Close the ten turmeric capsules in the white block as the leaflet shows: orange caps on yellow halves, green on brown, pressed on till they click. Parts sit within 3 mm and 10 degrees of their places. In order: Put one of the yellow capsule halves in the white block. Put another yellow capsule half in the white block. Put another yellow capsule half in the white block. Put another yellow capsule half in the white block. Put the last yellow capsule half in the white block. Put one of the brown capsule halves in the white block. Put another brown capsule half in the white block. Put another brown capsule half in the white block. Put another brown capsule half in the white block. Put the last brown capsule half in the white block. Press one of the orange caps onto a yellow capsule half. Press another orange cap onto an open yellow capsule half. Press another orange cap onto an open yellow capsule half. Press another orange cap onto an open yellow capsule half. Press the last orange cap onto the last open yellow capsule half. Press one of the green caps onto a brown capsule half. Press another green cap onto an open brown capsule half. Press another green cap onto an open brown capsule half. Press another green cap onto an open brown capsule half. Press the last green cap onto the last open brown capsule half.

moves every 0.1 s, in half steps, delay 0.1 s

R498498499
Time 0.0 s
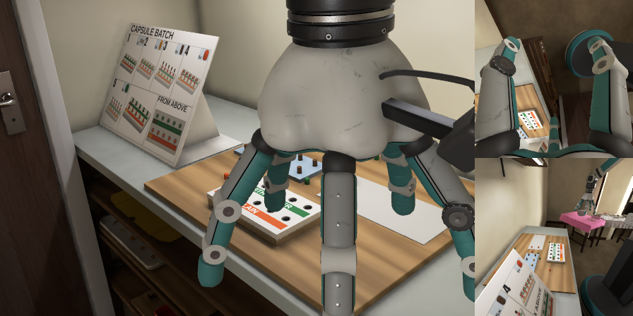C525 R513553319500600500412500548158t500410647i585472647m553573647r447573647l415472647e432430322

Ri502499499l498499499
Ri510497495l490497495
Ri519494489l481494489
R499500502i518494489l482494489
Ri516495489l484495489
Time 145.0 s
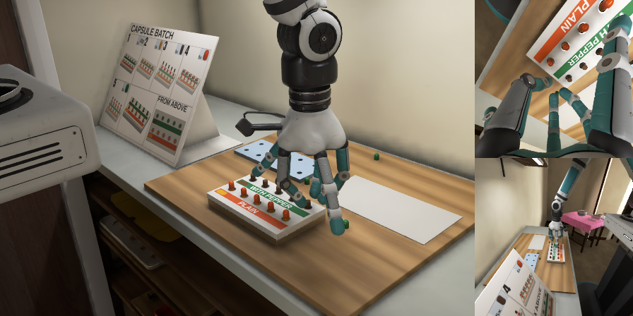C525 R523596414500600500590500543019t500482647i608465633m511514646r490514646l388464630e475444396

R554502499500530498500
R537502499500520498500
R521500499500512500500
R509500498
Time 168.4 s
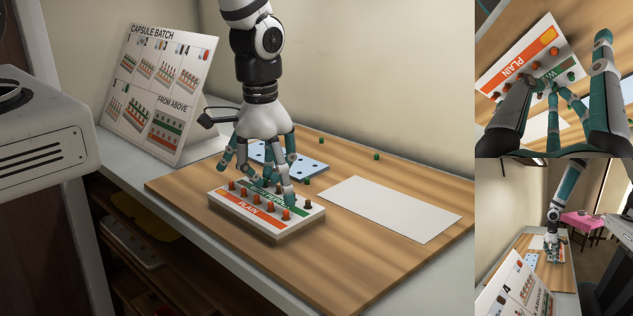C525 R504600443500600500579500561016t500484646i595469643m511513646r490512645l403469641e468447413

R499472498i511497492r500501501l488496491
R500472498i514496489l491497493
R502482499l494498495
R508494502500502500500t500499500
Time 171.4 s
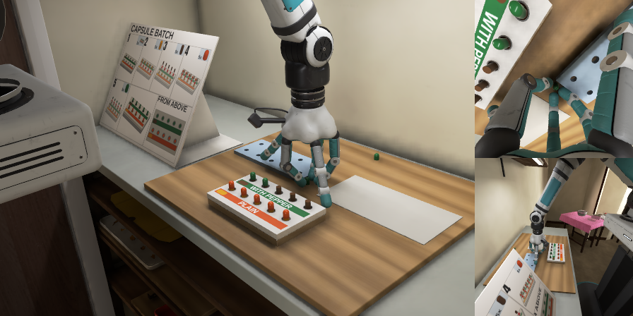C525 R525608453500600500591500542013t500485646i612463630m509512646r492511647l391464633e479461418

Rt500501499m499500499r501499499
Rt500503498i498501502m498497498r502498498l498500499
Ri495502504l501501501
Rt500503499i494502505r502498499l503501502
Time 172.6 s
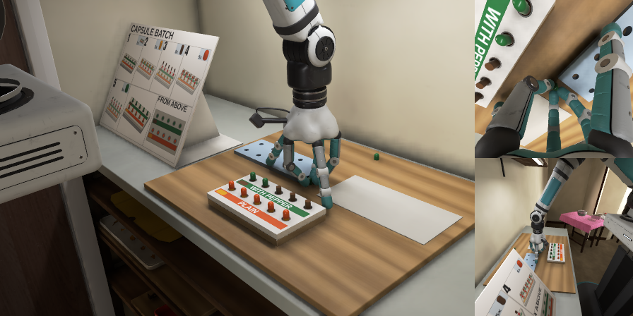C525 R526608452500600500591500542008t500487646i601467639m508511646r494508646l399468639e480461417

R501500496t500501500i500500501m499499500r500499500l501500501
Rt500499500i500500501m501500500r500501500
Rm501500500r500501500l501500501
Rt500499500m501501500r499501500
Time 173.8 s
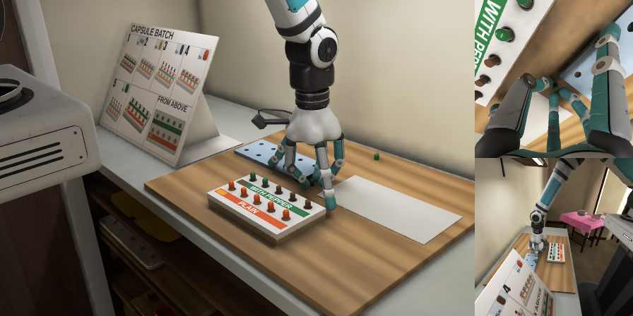C525 R527608451500600500591500542018t500483646i601467639m511514647r490513646l392465634e480461417

Rl498499498
Ri504499497l498499498
R499496498i504499497
R499482498i504499497
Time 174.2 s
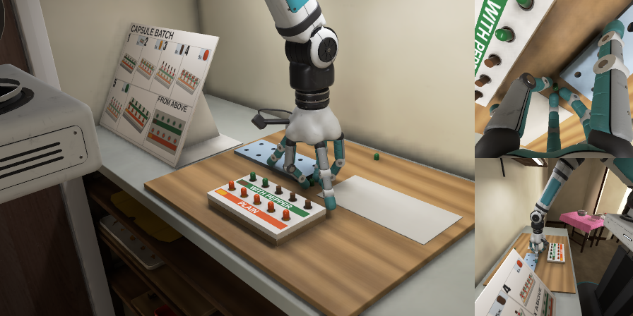C525 R527608451500600500591500542019t500482646i605466636m510514647r490514647l394465635e480461417

R499468498500498500500i504499496l494498495
R498458501500494500500i504499496
R497458503500492500500l493498494
R498464501500494500500i503499497
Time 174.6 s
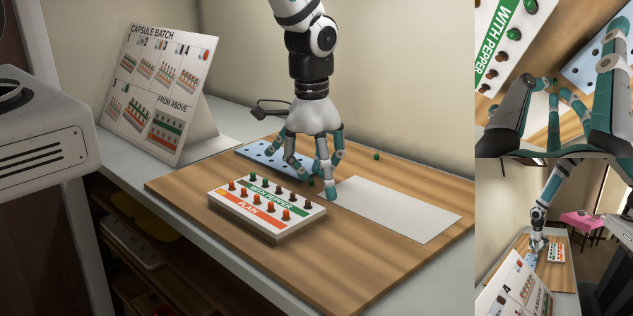C525 R527602452500600500590500544019t500482646i607466635m510514647r490514647l391464633e478457416

R498476500500496500500
R498486500
hold
R500498498
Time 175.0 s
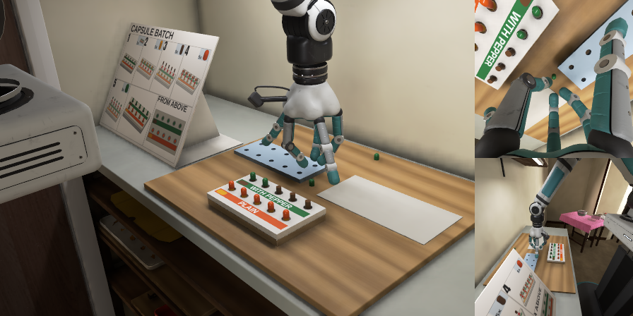C525 R526597452500600500588500547019t500482646i606466636m510514647r490514647l387463629e476454415

hold
hold
hold
R499510498
R499524498
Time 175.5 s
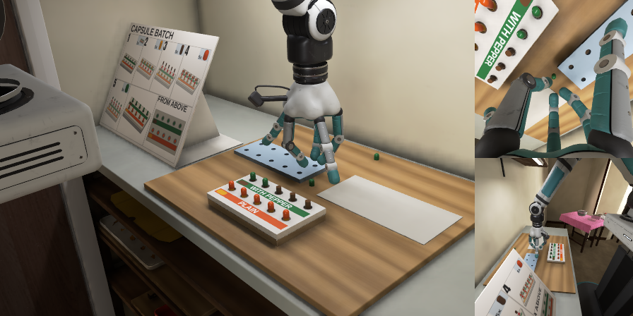C525 R527598452500600500588500547019t500482646i606466636m510514647r490514647l387463629e476455415

R499532498
R500532498t500501500i507497493m499499500r501499500
R499530498500500500500t500501499m499499499r501498499
R499524498t500505498i505498495m497496498r503496498l502501501
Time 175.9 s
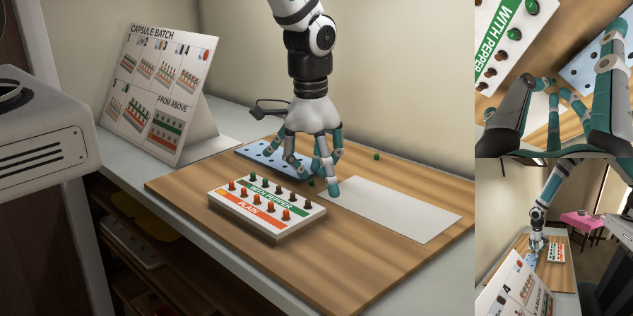C525 R527605452500600500588500547018t500483646i607465634m510514646r490513647l387463629e479459417

R499518498t500500501i506498495m500499500r501500500l500500499
R500512498t500502499i504499496m499498499r501499499l501500500
R499506498t500498501i505499495m501501501r500501501l498499498
Rt500503501m498498501r502497501
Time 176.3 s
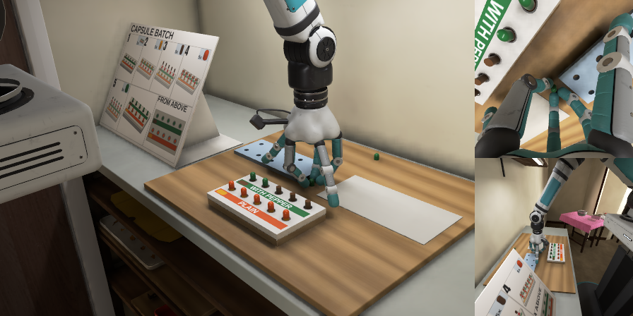C525 R527608452500600500588500547013t500485645i609464633m509512646r492512646l389464630e480461418

Rm498498501
Rt500504500m498497500r502496500
Rt500506500m497496500r503495500
Rt500502499m499499499r501498499
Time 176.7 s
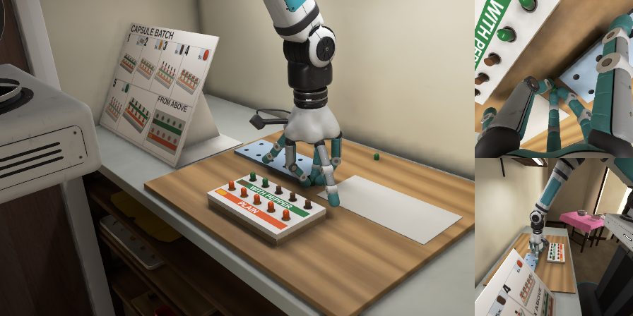C525 R527608452500600500588500547010t500487647i609465633m508510647r493510648l387463629e480461418

Rt500505497i503499497m497497497r503496497l501501502
Rt500508495i501500499m496494496r505494495l503501503
Rt500509494i497501502m495493495r506492494l506502505
R497500497i495501504l506502505
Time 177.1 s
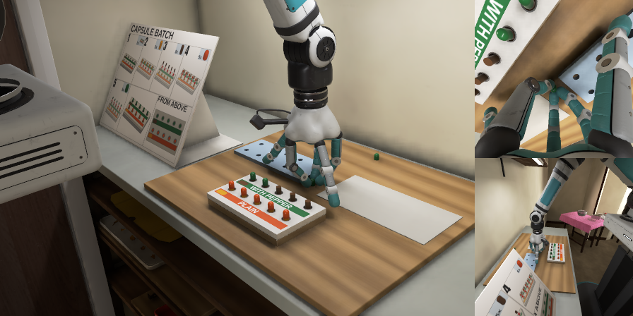C525 R527608452500600500588500547008t500488647i607465634m507510646r493510647l389464630e480461418

R497492497t500508495i495501503m495494496r505493495l506502505
R497478497i497501502l506502505
R495462495l506502505
R482448481500494500500l506502504
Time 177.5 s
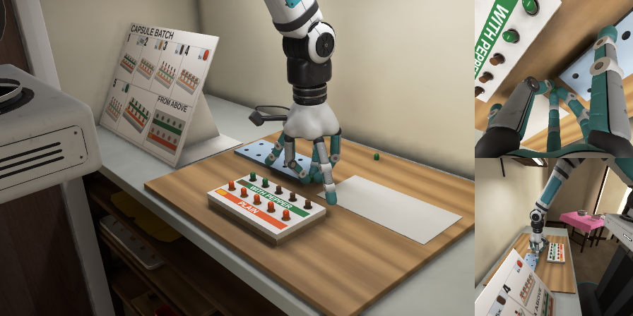C525 R526605452500600500588500547007t500488646i598468641m507509646r494510646l396466637e479460417

R464442462500488500500l506502504
R447446448500484500500i503499498l507502504
R438458441500482500500l507502504
R445476447500484502500
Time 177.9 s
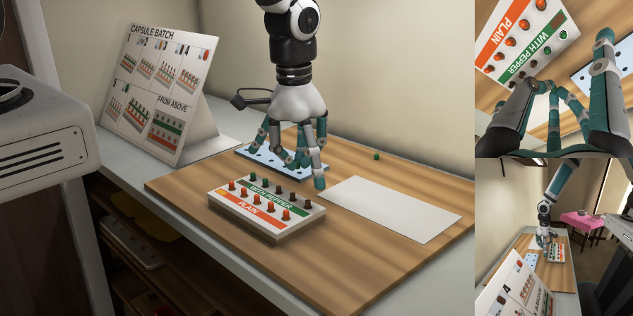C525 R516593442501600500582499557007t500488646i597469642m507509646r494510646l405469642e469445409

R459490459500488502500l505502503
R475498475
R489500487500498500500
R497498495
